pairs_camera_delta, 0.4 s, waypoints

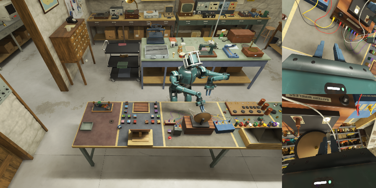R 753 204 1812, 27 96 -5, 93 -25 27, 11. L 880 9 1958, -5 96 28, -97 2 -25, 31. Base. Camera 2500, -2 -71 -71

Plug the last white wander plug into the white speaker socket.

R: position x=+7 y=+26 z=+6 rotation rx=-0.5 ry=+0.4 rz=+0.0 grip=-11 | L: position x=+26 y=-34 z=-2 rotation rx=+2.7 ry=-2.7 rz=-0.4 | base forward=+0 left=+0 turn_left=+0.0
